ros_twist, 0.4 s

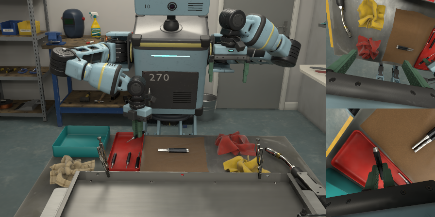R 367 -128 61, 0 0 -100, 50 87 0, 12. L 450 210 329, 0 1 -100, 0 -100 -1, 110. Base. Camera 1607 13 659, -93 -3 -36, -3 100 1

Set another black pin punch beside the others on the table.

right_twist: {linear: {x: 0.016, y: 0.107, z: 0.003}, angular: {x: 0.01, y: 0.00, z: -0.68}}
right_gripper: {position: 0.000}
left_twist: {linear: {x: 0.000, y: 0.000, z: 0.000}, angular: {x: 0.00, y: 0.00, z: 0.00}}
left_gripper: {position: 0.110}
cmd_vel: {linear: {x: 0.000, y: 0.000}, angular: {z: 0.000}}
